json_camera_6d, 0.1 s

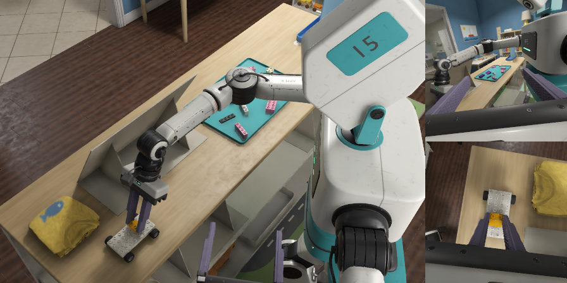R -214 228 1200, -25 84 47, -77 -47 43, 30. L 68 195 909, 15 -67 73, 99 11 -10, 128. Base. Camera 1099, 0 -68 -73
{"right": {"position": [-0.214, 0.228, 1.200], "rotation": [-0.588, 0.258, -0.767, -0.770, -0.470, 0.432], "gripper": 0.030}, "left": {"position": [0.068, 0.195, 0.909], "rotation": [0.013, -0.733, -0.680, 0.989, 0.110, -0.100], "gripper": 0.128}, "base": [0.000, 0.000, 0.000]}

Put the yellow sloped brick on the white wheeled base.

{"right": {"position": [-0.217, 0.231, 1.204], "rotation": [-0.587, 0.259, -0.767, -0.770, -0.469, 0.432], "gripper": 0.000}, "left": {"position": [0.068, 0.195, 0.909], "rotation": [0.012, -0.733, -0.680, 0.989, 0.111, -0.102], "gripper": 0.128}, "base": [0.000, 0.000, 0.000]}
